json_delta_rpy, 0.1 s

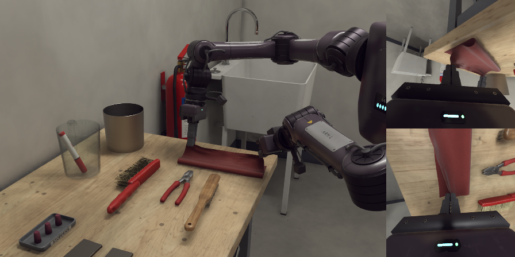R 398 -514 49, 18 18 -97, 66 70 26, 2. L 233 -353 52, -1 -76 -65, 100 -1 1, 1. Camera 860 586 582, -36 -85 -38, -92 39 1

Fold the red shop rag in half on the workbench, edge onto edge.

{"right": {"position": {"x": -1.7, "y": -1.7, "z": -7.1}, "grip": 0.00}, "left": {"position": {"x": -2.0, "y": -3.8, "z": -7.8}, "grip": 0.00}}
